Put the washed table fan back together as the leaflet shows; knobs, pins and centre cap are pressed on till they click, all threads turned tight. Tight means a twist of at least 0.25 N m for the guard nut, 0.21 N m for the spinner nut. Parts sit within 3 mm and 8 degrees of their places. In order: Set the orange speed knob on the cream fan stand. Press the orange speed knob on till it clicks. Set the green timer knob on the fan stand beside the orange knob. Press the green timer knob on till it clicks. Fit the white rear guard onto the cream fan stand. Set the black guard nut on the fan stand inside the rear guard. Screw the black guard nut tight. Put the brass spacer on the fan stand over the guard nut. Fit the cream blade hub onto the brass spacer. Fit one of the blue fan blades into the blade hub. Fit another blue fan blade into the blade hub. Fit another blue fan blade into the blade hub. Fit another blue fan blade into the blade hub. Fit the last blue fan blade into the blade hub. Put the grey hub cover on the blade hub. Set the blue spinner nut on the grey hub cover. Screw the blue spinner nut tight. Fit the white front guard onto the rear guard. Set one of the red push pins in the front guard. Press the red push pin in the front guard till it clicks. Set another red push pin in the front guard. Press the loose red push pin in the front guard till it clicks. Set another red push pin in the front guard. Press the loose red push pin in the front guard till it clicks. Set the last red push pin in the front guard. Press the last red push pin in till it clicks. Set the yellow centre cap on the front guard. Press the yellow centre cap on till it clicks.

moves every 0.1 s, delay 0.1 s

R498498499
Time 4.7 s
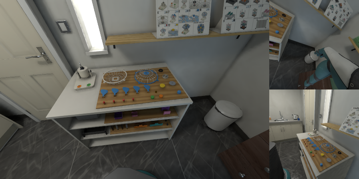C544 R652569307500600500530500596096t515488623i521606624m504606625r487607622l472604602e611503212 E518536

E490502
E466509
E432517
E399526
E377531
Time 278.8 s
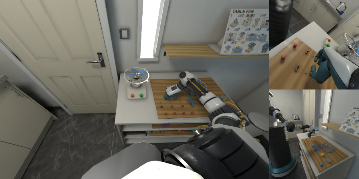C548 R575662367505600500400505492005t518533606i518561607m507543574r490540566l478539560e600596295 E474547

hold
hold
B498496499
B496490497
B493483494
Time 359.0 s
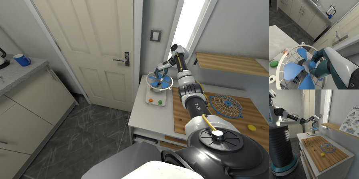C549 R556630401500600500401500515020t515529624i523563625m507563625r490543556l478542551e570590322 E474547

hold
hold
R500498498
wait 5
R501499498500516499500t501517495i499493498m499490496
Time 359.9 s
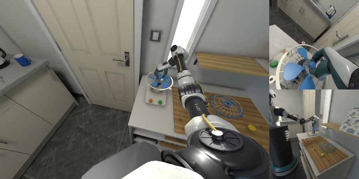C549 R556631401500600500401500515020t515528624i523563625m507563625r490543556l478542551e570590322 E474547

R501499498500532499500t501518495
R501498498500543500500i499492498
R500498498500546501500m499489496
R499498498500549501500m499489495
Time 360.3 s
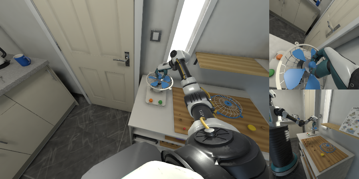C549 R556631401500600500414501551019t515529624i524564625m506564625r490543556l478542551e579596315 E474547

R499499498501552500500
R499498498501553500500
R499498499501554500500
R499498499500558500500
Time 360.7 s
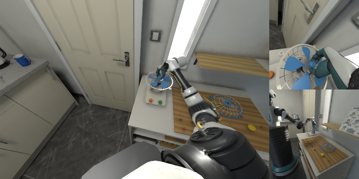C548 R556631401500600500471500596019t515529624i524563625m505563625r490543556l478542551e582606304 E474547

R499498499500561500500
R499498499500564500500
R499498500500564499500
R500499499499564499500
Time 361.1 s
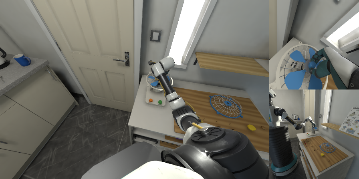C548 R556631401499600500549500587019t515529624i524563625m505562624r490543556l478542551e560615307 E474547

R500498499499564499500
R500498499499563500500
R500498499500560499500t503518494i498492497m501491497
R500498499500552499500
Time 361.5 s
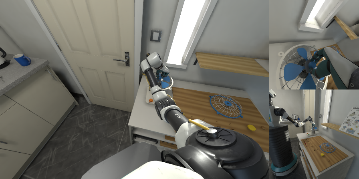C548 R557631401499600500596501526019t514528624i524562625m506562624r490543556l478542551e541606317 E474547

R500498499500545499500
R500498499500539500500
R500498499500528501500
R500498499500514501500
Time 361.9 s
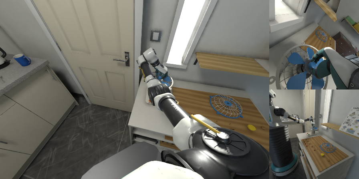C548 R557631401501600500597500475019t513528624i524562625m507563625r490543556l478542551e534591327 E474547

hold
Rt506519494m499491496
hold
Rt503511497i499496499m500494498
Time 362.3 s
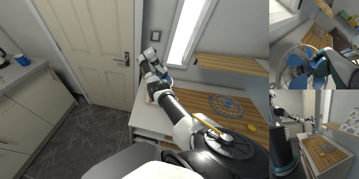C549 R557631401500600500596500472019t514528624i524562625m506562625r490543556l478542551e533589327 E474547

Rt500502500i500499500m501499500
Rt499498500i500501500m501502500
Rt499496500i500504500m501504500
Rm500504500
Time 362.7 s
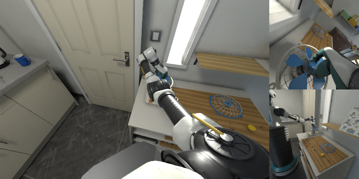C549 R557631401500600500596500472024t513525624i524564625m507565625r490543556l478542551e533589327 E474547

hold
Rt501500500i500502500m500502500r500499502l500499501
Rr500499504l500499503
Rt502501500i500502500m500501500r500497505l500499503
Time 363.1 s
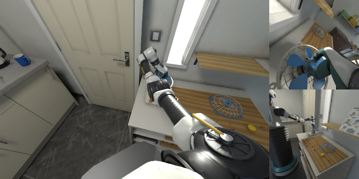C549 R557631401500600500596500472028t513524624i524567625m507568625r490542557l478541552e533589327 E474547

R499497498r500499506l501499505
R499497498500495500500r500500504l500500503
R499497498500482500500r500501503l500500503
R500498498500470500500r500500502
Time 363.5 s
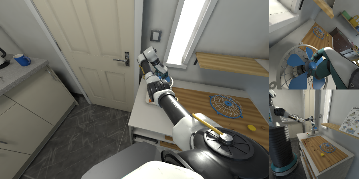C549 R556631401500600500597500476029t515525624i524569625m506568625r490541563l478540557e533589327 E474547

R500498497500462500500r500500502l500500502
R500498498500454500500
R499498498500446500500r500500501l501500501
R500498498500440499500l501499501
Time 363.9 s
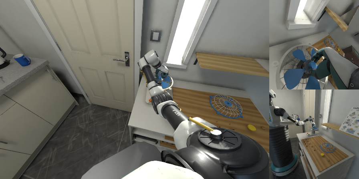C549 R557631401499600500596501527029t515525624i524569625m506568625r490541565l478540559e540604319 E474547

R500497498500437499500
R499498498500436500500
R499498499500436500500
R498498499500436501500
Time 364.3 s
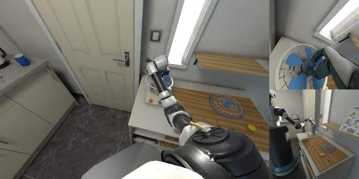C548 R557631401501600499548500588029t515525624i524569625m506568625r490540566l479539559e557614308 E474547

R499497498500437501500
R499497498500440501500
R499497498500443501500
R499498499500447501500
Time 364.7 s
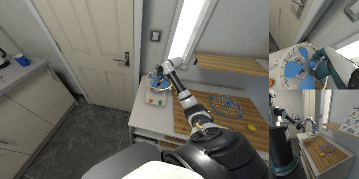C548 R556631401502600500471501596029t515525624i524569625m506568625r490540566l479539559e580608304 E474547

R500497500500448502500
R500497500500449501500
R501497500500452501500
R500498499500454500500
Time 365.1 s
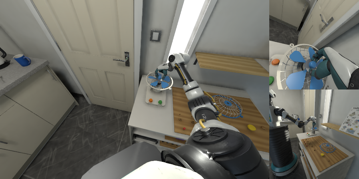C549 R556631401501600500418501557029t515525624i524569625m506569625r490540566l479539559e583599310 E474547

R499498498500459500500
R498497498500472500500
hold
R500498497500497500500
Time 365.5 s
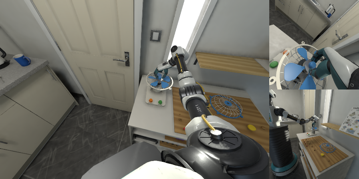C549 R556631401500600500401500515029t515525624i524569625m506569625r490540566l479539559e571591322 E474547

Rt500505500i500496500m500495500
hold
Ri500496500m500495500
Rt500499500i500496500m500500499
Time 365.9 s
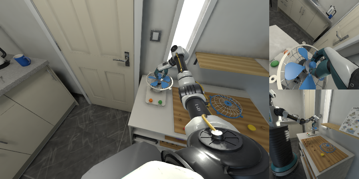C549 R556631400500600500401500515023t515528624i524565625m506566626r490540566l479539559e571591322 E474547

Rt500499500i500496500
Ri500495500m500501500
Rt500505499i499499500m500497500
Rt501510498i499497499m500495499r500500497l500500498
Rl501500497
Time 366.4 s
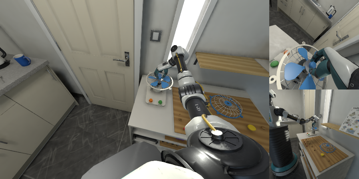C549 R556631400500600500401500515021t515528624i524563626m507565625r490540565l479539559e571591322 E474547

Rt501510498i499495498m499495498r500500497
R499499499500504500500t501511497i499494498m499494498r500500497l501501497
R500499499500518499500t501512497m500493498
R500499499500532499500r500500497l500500498
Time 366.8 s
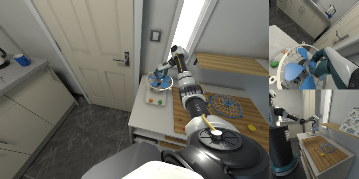C549 R556631401500600500402500522019t516530624i524563625m506565625r490540561l479540555e573592320 E474547

R500499498501542500500t500514496i499493498m500493497r500500497l500500498
R500499498501547501500t500515495i499492497m499491496l500500498
R499499498501549501500t500516494r500501497l500501498
R499499499500551500500t501516495i498491497l500501498
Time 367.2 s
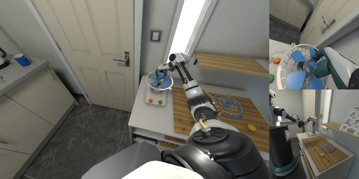C548 R556631401500600500429500571019t515530624i524563625m506565625r490540558l479540553e584600308 E474547

R499499499500553500500
R499498499500555500500i498492498r500501499l500501499
R500498499501558500500
R501498499500562499500
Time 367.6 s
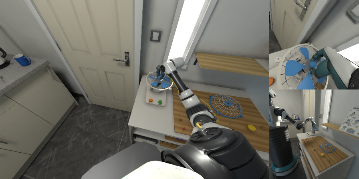C548 R556631401499600500491500600019t515530624i524563625m506565625r490542557l478542551e578610303 E474547

R501499499500564499500t500514496m500492497r499501499
R501499498500565499500t499512497i499493498m500493498
R501499498500564499500t499511497
R501499497499564499500t499513496m500492498r500501500
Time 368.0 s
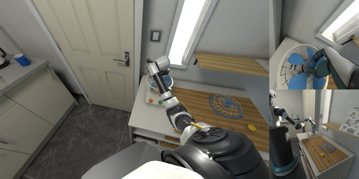C549 R556631401499600500559500581019t515530624i524563625m506565625r490542556l478542551e560615307 E474547

R501499497499563499500t500515496i499492498m499491497
R501499497499559499500t500516495i499492497
R501498497500552499500
R501499496500545499500t499516495
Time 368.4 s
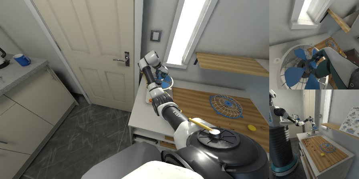C549 R556631401500600500600500508019t516530624i524563625m506565625r490543556l478542551e538602320 E474547

R501499496500539500500
R501498496499526500500
hold
hold
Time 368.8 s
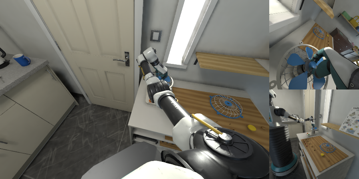C549 R556631400501600500596499472019t516530624i525563625m506565625r490543556l478542551e533590326 E474547

hold
R501498496500500501500t499512496i498494498m500493497
Rt500504499i499498499m500498499
Rt500499500i500501500m500501500
Rt500497500i501503500m500504500
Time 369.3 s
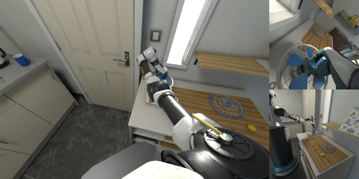C549 R556631400500600500596500472020t516529624i524563625m506565625r490543556l478542551e533590326 E474547

Rt499497500i500503500
Ri500502500
hold
hold
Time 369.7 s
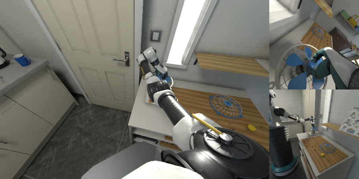C549 R556631400500600500596500472027t516525624i525567625m506568625r490543556l478542551e533590327 E474547

R500498499500498500500
R500497499500486500500
R500497498500472500500
R500498497500462500500i500501500r500499502l500499501
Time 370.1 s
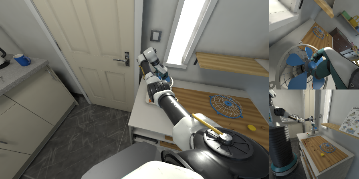C549 R556631401500600499598500482027t516525624i525567625m506569625r490543556l478542551e535596324 E474547

R500498498500455500500r500500504l500500503
R499498498501447500500i499501500l500500503
R499498499501441500500r500500504l500499503
R500498498500438500500i499501500l501497504
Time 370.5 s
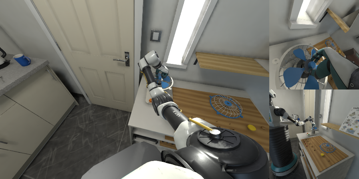C549 R556631400500600500591500541028t516525624i524568625m506569625r490543560l478541554e546611313 E474547

R500497499500436500500r500497504
R499498499500436500500r500498504l501499503
R498497499501436500500
R498498499500436500500r500500502l500500502
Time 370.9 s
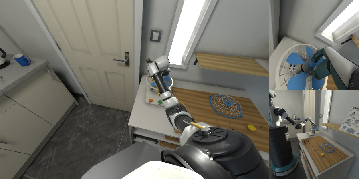C548 R556631401501600499533500594028t516525624i524568625m506569625r490540565l479539558e568614305 E474547

R499497498500438501500
R500497499500443501500l500500501
R500497499500446501500
R500497500500448501500
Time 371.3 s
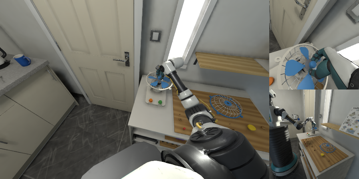C548 R556631400502600500458501591029t516525624i524569625m506569625r490540566l478539560e584604305 E474547

R500497500499450501500
R500498500499452501500
R500498500500454501500
R499498499500456501500
